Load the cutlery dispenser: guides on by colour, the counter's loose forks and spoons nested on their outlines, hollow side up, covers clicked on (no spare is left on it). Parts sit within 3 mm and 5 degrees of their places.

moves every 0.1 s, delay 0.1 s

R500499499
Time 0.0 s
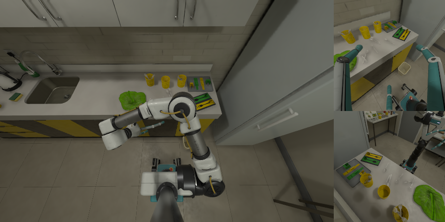C561 R473678326548563561549538422175t500404700i583548700m417548700e515593303

hold
R499499500499500501500
R499498503498499502500
R498497507497499504500
R499497511496498506500e519505514
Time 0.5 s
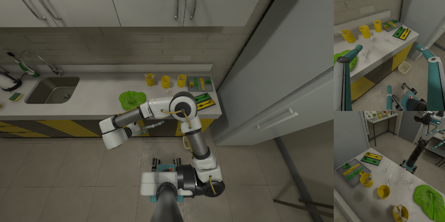C561 R473678326548564561549538422175t500404700i583548700m417548700e516593304

R499496514494498508500e526508519
R499496519493498510500e532511523
R500494523492498511500e538512524
R502493528492498513500e543515525
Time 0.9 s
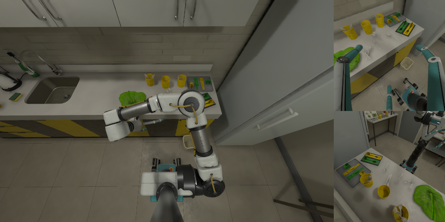C561 R472678332539572557547537420175t500404700i583548700m417548700e524595309

R505493533492497514500e549520527
R509494539493497515500e555524527
R515495544493498516500e560529526
R521496549494499517500e564533523
